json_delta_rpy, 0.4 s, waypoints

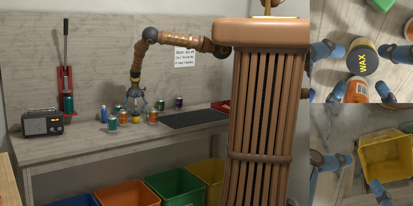R 504 -97 -4, 0 0 -100, 34 94 0, 50, tips 0 -35 179, 146 0 158, 0 35 179, -146 0 157. L 266 838 101, 0 0 -100, 26 -97 0, 82, tips 0 51 179, 50 0 179, 0 -51 179, -50 0 179. Base. Camera -1853 352 739, 95 15 -26, 16 -99 1

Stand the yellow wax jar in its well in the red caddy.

{"right": {"position": {"x": 0.3, "y": 0.2, "z": -0.1}, "thumb": {"thumb_x": 0.0, "thumb_y": 0.3, "thumb_z": 0.4}, "index": {"index_x": 0.3, "index_y": 0.0, "index_z": -0.2}, "middle": {"middle_x": 0.0, "middle_y": 0.1, "middle_z": 0.0}, "ring": {"ring_x": -0.1, "ring_y": 0.0, "ring_z": -0.1}}, "left": {"position": {"x": 0.0, "y": -2.8, "z": -37.3}, "rotation": {"roll": -0.1, "pitch": 0.0, "yaw": 0.0}, "thumb": {"thumb_x": 0.0, "thumb_y": 0.1, "thumb_z": 0.0}, "index": {"index_x": -0.7, "index_y": 0.0, "index_z": -0.2}, "middle": {"middle_x": 0.0, "middle_y": -0.1, "middle_z": -0.1}, "ring": {"ring_x": -0.1, "ring_y": 0.0, "ring_z": -0.1}}}
